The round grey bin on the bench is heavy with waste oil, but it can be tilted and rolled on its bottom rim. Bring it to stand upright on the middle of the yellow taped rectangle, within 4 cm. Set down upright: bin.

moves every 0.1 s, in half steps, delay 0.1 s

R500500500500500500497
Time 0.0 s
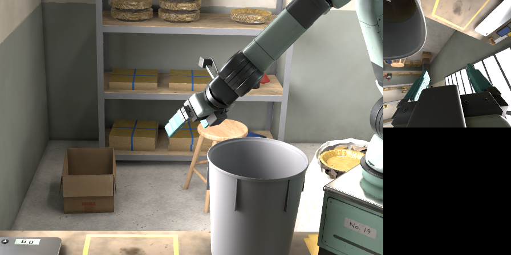C522 R503630573454573550425497434094e592536558

R507498502492508502500
R517498507481520508494
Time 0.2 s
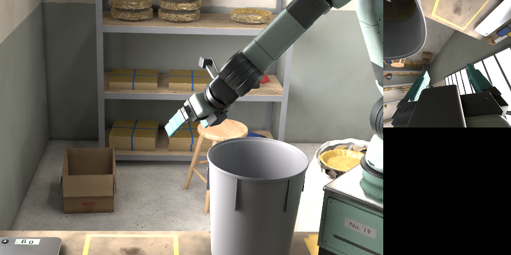C522 R504630573454573550424497435093e592536558

R529498512471534513500
R539496518460544514497
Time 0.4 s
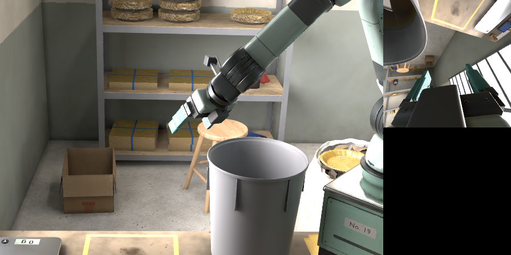C522 R507630574456577547416485448088e595534560

R544498520457550515500
R546500520457554515497
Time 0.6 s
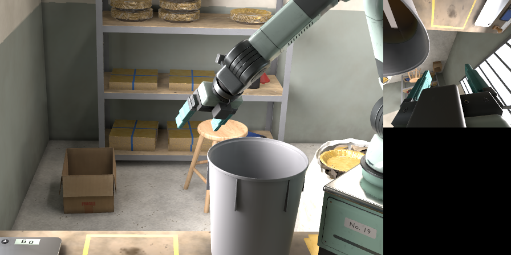C522 R512630577460582542410472468085e600533562

R548504519459556510500
R550504520461558508497
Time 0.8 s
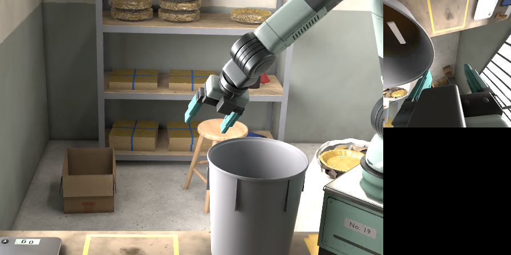C522 R516630578463585538407465487082e602532563

R548506521462556507500
R550508520462558507497
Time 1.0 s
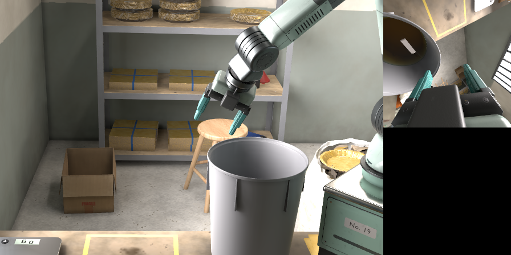C522 R521630580468589533408462512079e606531565

R551510522464562505500
R550510520465562502497
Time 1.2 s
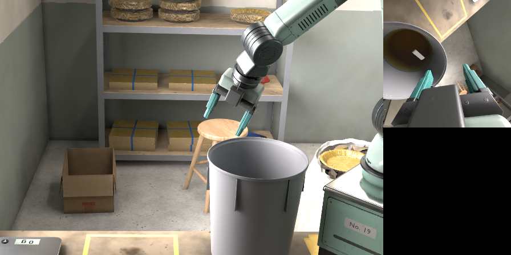C522 R529632583473593525418464545076e611530567

R548510521469560501500
R550512520470562499497
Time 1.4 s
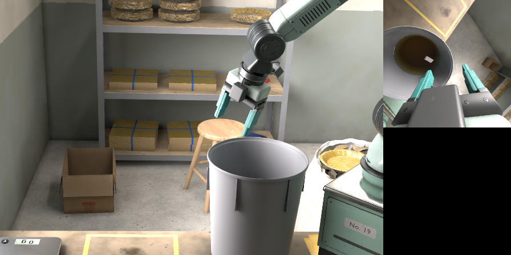C522 R532632585476595521427469561073e612530567

R550514520472564496500
R550514520473566494497
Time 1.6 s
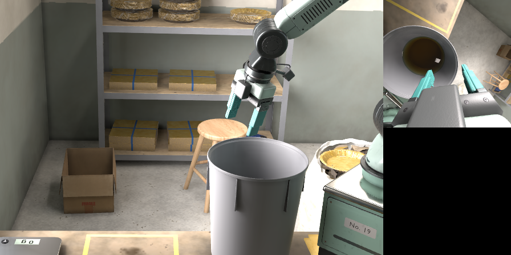C522 R538634587481597515445477580070e614529568

R548512521474564491500
R548512521476566490497
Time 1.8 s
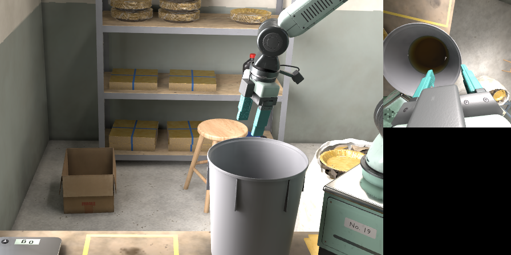C522 R544635589487599509466487593067e615529569

R548512519478566488500
R547512517479564485497
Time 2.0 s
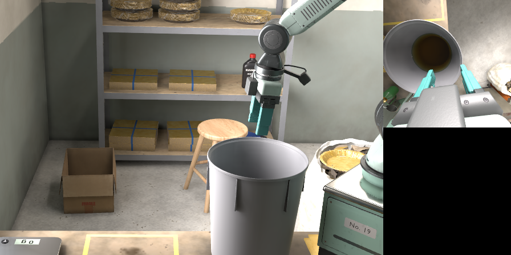C522 R549637591491600503490496599064e616529570

R545510518481566485500
R541510517484564482497
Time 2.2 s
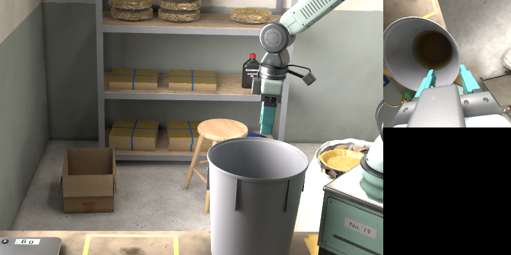C522 R554638593497600496516505599061e616529571

R538508514486558481500
R531506512489550484497
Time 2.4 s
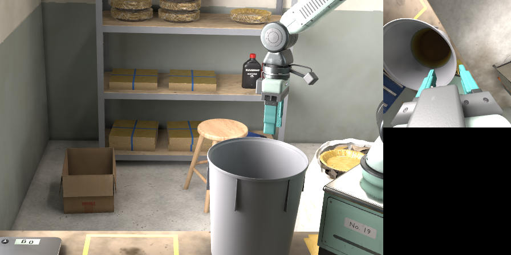C522 R558639595502599490539509592058e615529572

R522504510492538488500
R514504506495526489497
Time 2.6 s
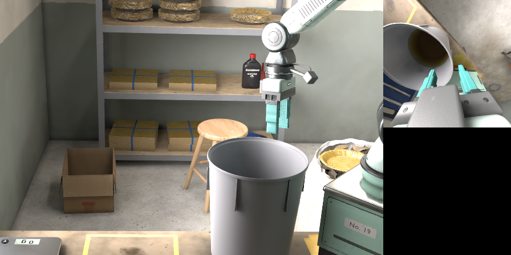C522 R562639596505599485556509583055e613529573

R509502503498516492500
R507502502499510496500
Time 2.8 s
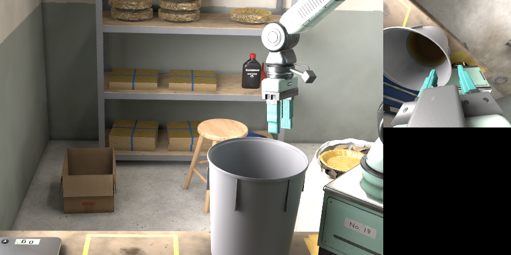C522 R563640596508598483564509577052e612530573

R502500501499506498500
hold
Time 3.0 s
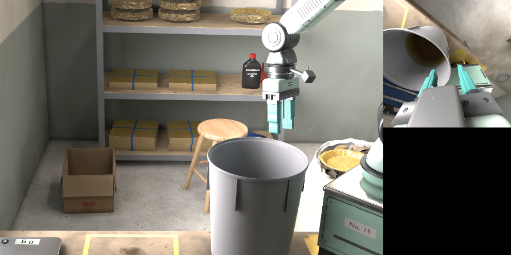C522 R564640597508598482565508575052e612530574

R500500500
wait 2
R503510497
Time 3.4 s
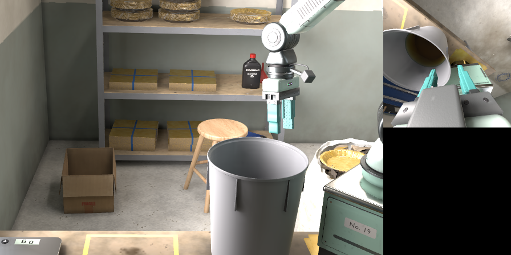C522 R564640597508598482566508575052e612530574

R507528494500500500495
R510548491500502500500
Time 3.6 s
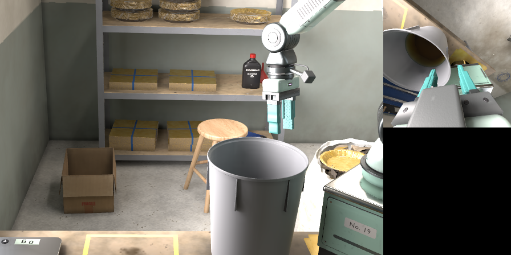C522 R564641596508598482566508575052e612530574

R511564488500504500488
R511562488500504500500
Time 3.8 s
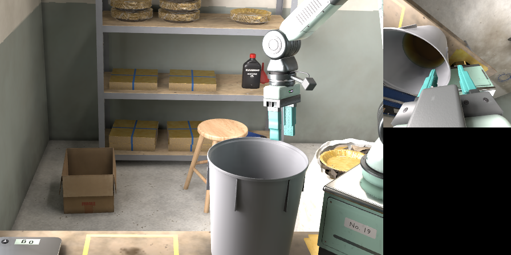C522 R565648595508598482567508574052e606531575

R508552491500502500480
R503536495e467510502
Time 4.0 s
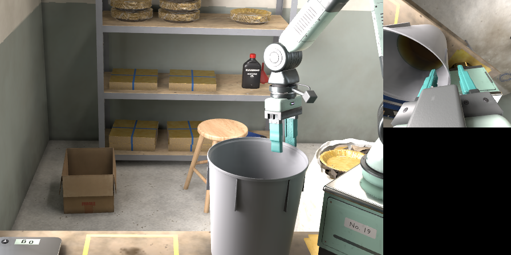C522 R566653594508598482567508573052e604532576

R501522498
R499512498
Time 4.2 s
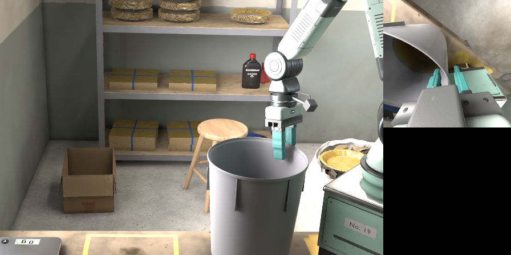C522 R566658593508598482567508573032e599533576

hold
R500500500
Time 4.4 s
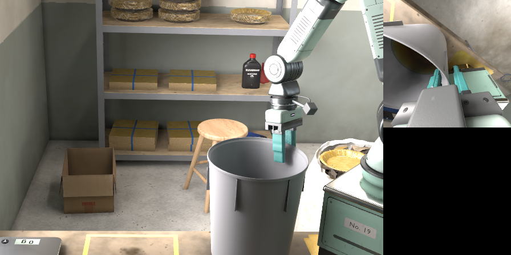C522 R566659593508598482567508573032e598534577

R500498500500500500468
R500500500
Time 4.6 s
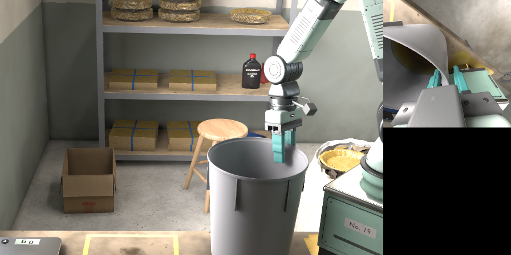C522 R566659593508598482567508573032e598533577

hold
R500502500
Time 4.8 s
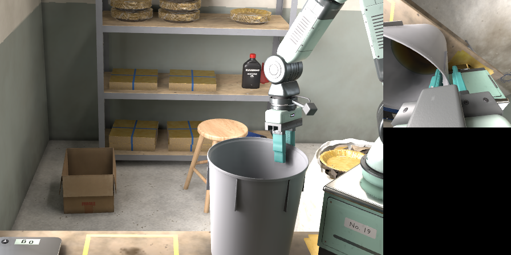C522 R566659593508598482567508573019e598533577

hold
hold
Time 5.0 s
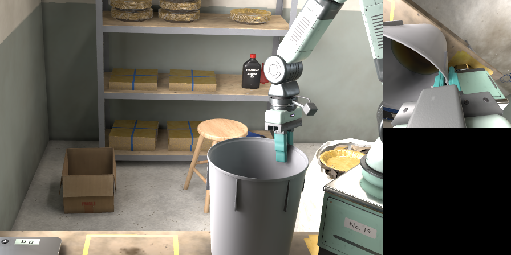C522 R566659593508598482567508574012e598534577

R497490489506504498500
R491480478511504497500
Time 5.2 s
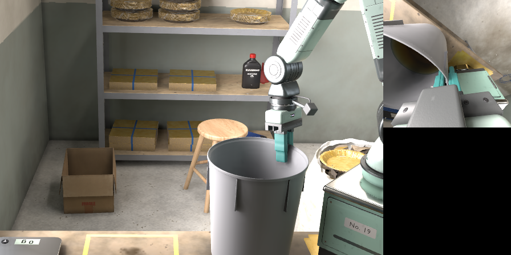C522 R566659593508598482566508575012e598534577

R484468467517504495500
R482462460520502492500
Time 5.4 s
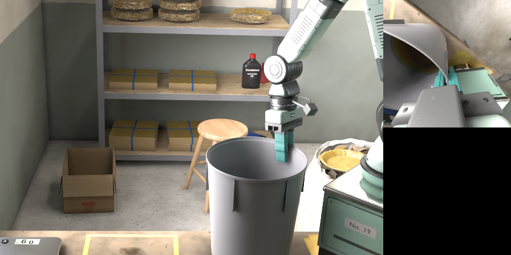C522 R566657591509599485567505574011e600533574

R483462457522502491500
R484466461519500492500
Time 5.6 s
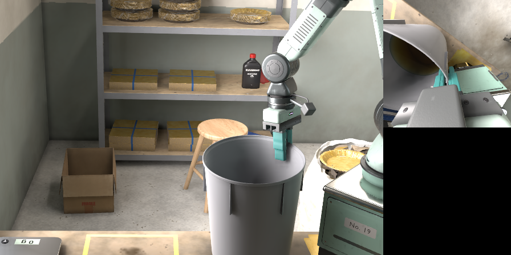C522 R564654587511599493568498574011e604531571

R491476476511500497500
hold
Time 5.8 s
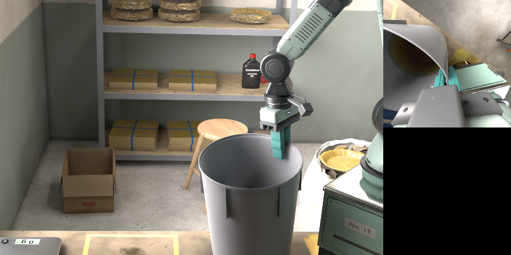C522 R562651582514599500568491573011e606531568

hold
hold
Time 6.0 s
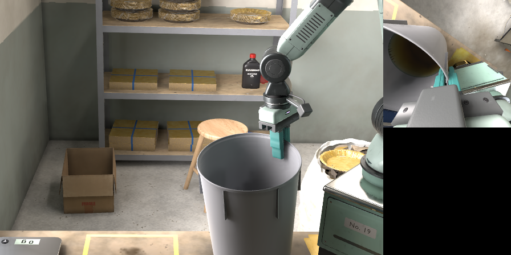C522 R562650581514599501569489572011e606531568

R490492503501490498500
R482492510501484496500
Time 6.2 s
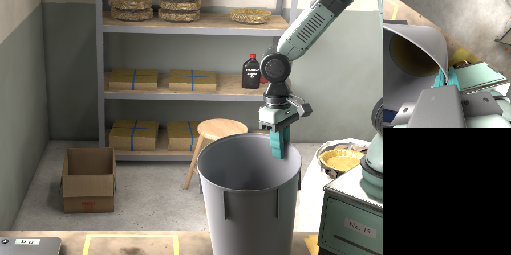C522 R562650581514599501568489572011e606531568

R473492514499476496500
R465494517499472496500
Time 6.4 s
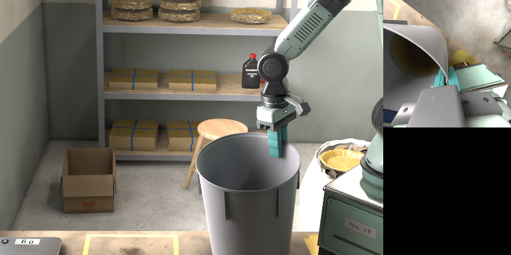C522 R560650583514599502565489575011e605531568

R455494518501466496500
R449496517501464498500
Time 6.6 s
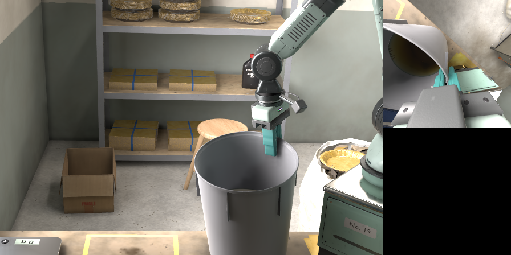C522 R557650585515599503556489582011e602532568

R446498516499462498500
R444498515499462498500
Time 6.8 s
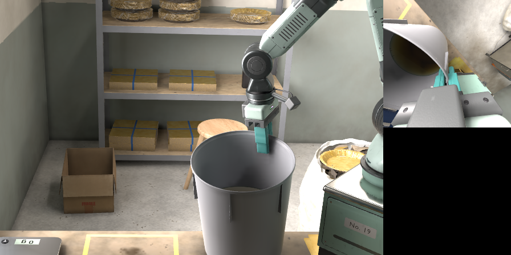C522 R551649587515599505545488589011e598533568

R442498509501462498500
R443498505501462498500
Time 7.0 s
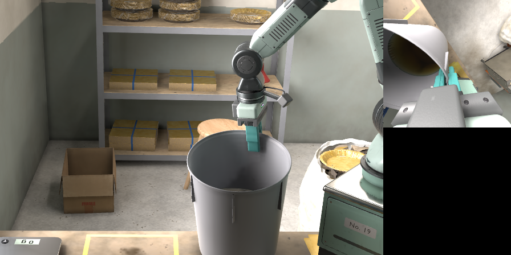C522 R544649589515599507528489595011e591536569

R444498500501462498500
R443498498503462497500
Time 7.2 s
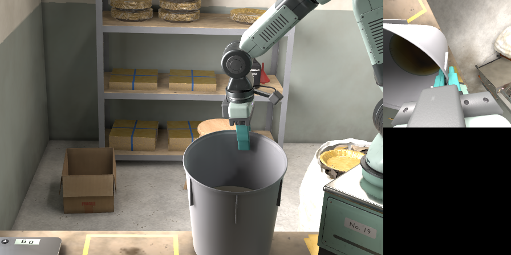C522 R538649590515598509514489598011e587538569

R444498494503462497500
R445498490501462498500
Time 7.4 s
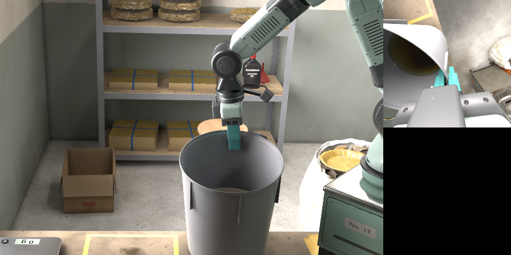C522 R531649590514598512500488599011e583540569

R443500486501460498500
R444500481502460499500
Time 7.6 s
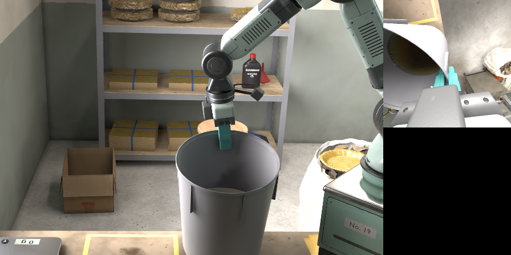C522 R525649589514598514485488598011e580542569

R446500479502462499500
R446500474502462499500
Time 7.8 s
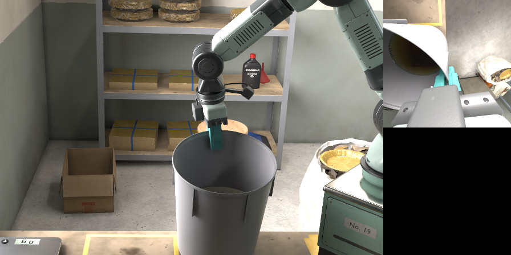C522 R519649588512598516471488595011e577544569

R450500471502462499500
R451498469504462499500
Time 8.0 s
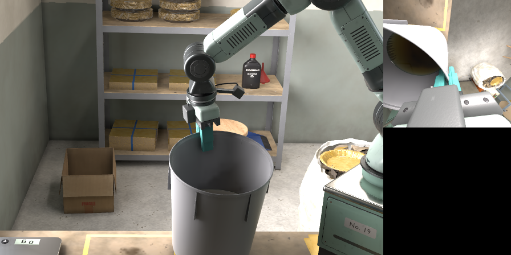C522 R515649586511598518461488591011e575545569

R452498464504460499500
R455498461502460499500
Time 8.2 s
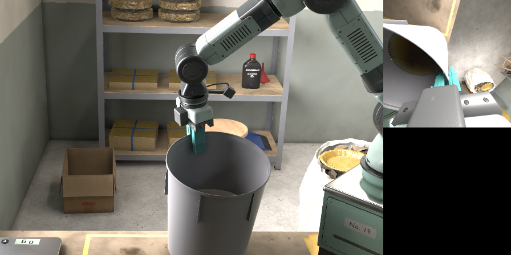C522 R509649583509598520449488585011e572547568

R458498458501462498500
R460498458504464499500e480516477
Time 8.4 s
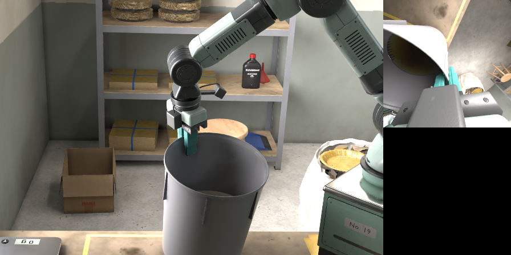C522 R503649579505598521433488573011e569549567

R461498455504464499500
R465498452504466499500
